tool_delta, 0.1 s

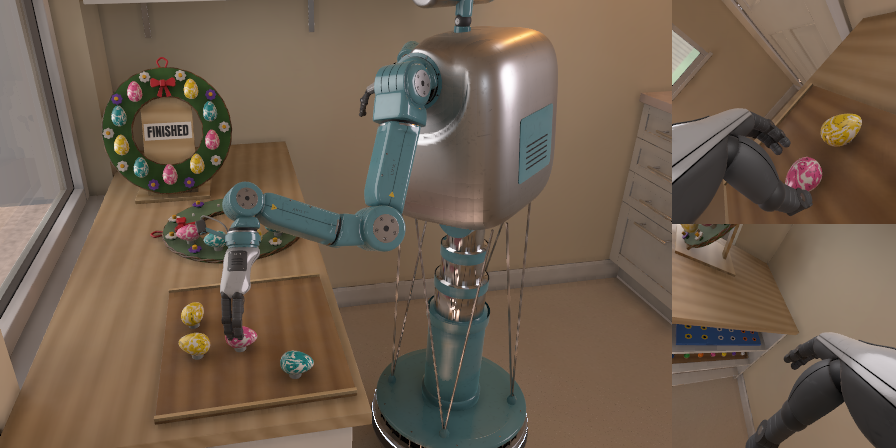R 125 517 1810, 0 100 0, -77 0 64, 96, tips 15 -12 123, 21 106 124, 4 106 125. L -190 647 902, 0 100 0, -4 0 100, 61, tips 15 -9 125, 24 -85 126, 6 -85 126. Base. Camera 719, 0 44 90, 100 1 0

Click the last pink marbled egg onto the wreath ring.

R500500500 L500501515500500500491t500495500i500504500m500506500
